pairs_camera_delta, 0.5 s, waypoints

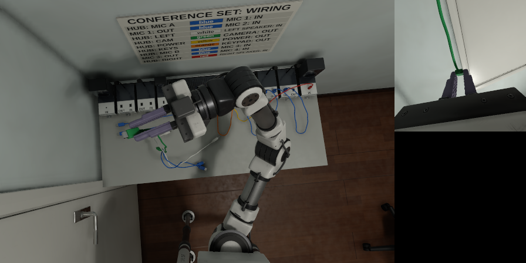R -114 -2 530, -92 39 -8, 39 91 -12, 16. Base. Camera 1319, 0 -13 -99

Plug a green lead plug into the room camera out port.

position x=+0 y=+0 z=+0 rotation rx=+0.0 ry=+0.1 rz=+0.1 grip=-16 | base forward=+0 left=+0 turn_left=+0.0
